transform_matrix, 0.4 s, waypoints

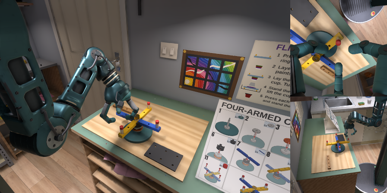R 319 87 171, 0 0 -100, -64 77 0, 45, tips 0 -31 137, 27 15 136, -27 15 137. Base. Camera 115 -361 547, 51 70 -50, 80 -59 -1
matrix: -0.770 -0.638 0.004 0.319 -0.638 0.770 0.003 0.087 -0.005 -0.001 -1.000 0.171; gripper: 0.045; thumb: 0.000 -0.031 0.137; index: 0.027 0.015 0.136; middle: -0.027 0.015 0.137
base: 0.000 0.000 0.000

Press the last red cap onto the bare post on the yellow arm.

matrix: -0.770 -0.638 0.001 0.318 -0.638 0.770 -0.004 0.087 0.002 -0.003 -1.000 0.189; gripper: 0.046; thumb: 0.000 -0.032 0.137
